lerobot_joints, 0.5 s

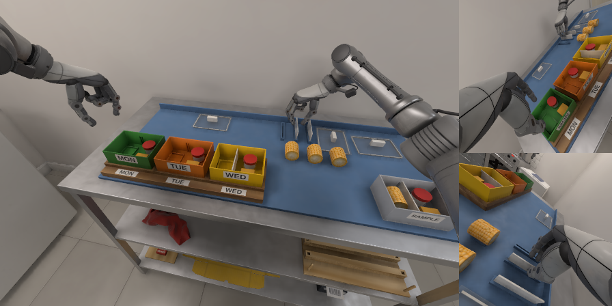R joints 70 45 -41 58 102 -82 -56, 779 -263 73, 1 5 -100, 21 98 5, 20, tips 15 32 135, 26 68 135, 7 69 135, -11 43 71. L joints 84 94 -69 123 99 -54 16, 585 325 214, 0 0 -100, -82 58 0, 28, tips 14 -20 134, 16 -82 135, 7 -47 80, -11 -44 71. Torso joints 632. Base. Head 0 42. Camera 139 1 488, 74 0 -67, 0 -100 0
{"right_j1.pos": 69.6, "right_j2.pos": 45.1, "right_j3.pos": -41.4, "right_j4.pos": 57.7, "right_j5.pos": 102.4, "right_j6.pos": -81.8, "right_j7.pos": -55.9, "right_grip.pos": 19, "right_thumb_x.pos": 15.5, "right_thumb_y.pos": 32.2, "right_thumb_z.pos": 134.6, "right_index_x.pos": 26.1, "right_index_y.pos": 68.2, "right_index_z.pos": 135.2, "right_middle_x.pos": 6.5, "right_middle_y.pos": 68.8, "right_middle_z.pos": 135.2, "right_ring_x.pos": -10.8, "right_ring_y.pos": 43.1, "right_ring_z.pos": 71.3, "left_j1.pos": 83.7, "left_j2.pos": 93.7, "left_j3.pos": -68.9, "left_j4.pos": 122.6, "left_j5.pos": 99.2, "left_j6.pos": -54.3, "left_j7.pos": 15.6, "left_grip.pos": 27, "left_thumb_x.pos": 13.6, "left_thumb_y.pos": -20.1, "left_thumb_z.pos": 133.7, "left_index_x.pos": 16.4, "left_index_y.pos": -82.0, "left_index_z.pos": 135.3, "left_middle_x.pos": 7.1, "left_middle_y.pos": -47.1, "left_middle_z.pos": 80.2, "left_ring_x.pos": -10.9, "left_ring_y.pos": -43.6, "left_ring_z.pos": 71.1, "t1.pos": 632.2, "forward.pos": 0.0, "left.pos": 0.0, "turn_left.pos": 0.0, "pan.pos": -0.1, "tilt.pos": 41.9}

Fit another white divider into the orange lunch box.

{"right_j1.pos": 68.3, "right_j2.pos": 44.3, "right_j3.pos": -41.4, "right_j4.pos": 57.2, "right_j5.pos": 101.7, "right_j6.pos": -80.8, "right_j7.pos": -57.0, "right_grip.pos": 19, "right_thumb_x.pos": 16.0, "right_thumb_y.pos": 32.1, "right_thumb_z.pos": 134.6, "right_index_x.pos": 26.0, "right_index_y.pos": 68.2, "right_index_z.pos": 135.2, "right_middle_x.pos": 6.5, "right_middle_y.pos": 68.9, "right_middle_z.pos": 135.2, "right_ring_x.pos": -10.7, "right_ring_y.pos": 43.0, "right_ring_z.pos": 71.2, "left_j1.pos": 83.7, "left_j2.pos": 93.7, "left_j3.pos": -68.9, "left_j4.pos": 122.6, "left_j5.pos": 99.2, "left_j6.pos": -54.3, "left_j7.pos": 15.7, "left_grip.pos": 27, "left_thumb_x.pos": 13.9, "left_thumb_y.pos": -20.0, "left_thumb_z.pos": 133.8, "left_index_x.pos": 16.4, "left_index_y.pos": -81.5, "left_index_z.pos": 135.3, "left_middle_x.pos": 7.1, "left_middle_y.pos": -47.2, "left_middle_z.pos": 79.5, "left_ring_x.pos": -10.9, "left_ring_y.pos": -43.5, "left_ring_z.pos": 71.2, "t1.pos": 632.3, "forward.pos": 0.1, "left.pos": 0.1, "turn_left.pos": 0.0, "pan.pos": -0.1, "tilt.pos": 41.9}
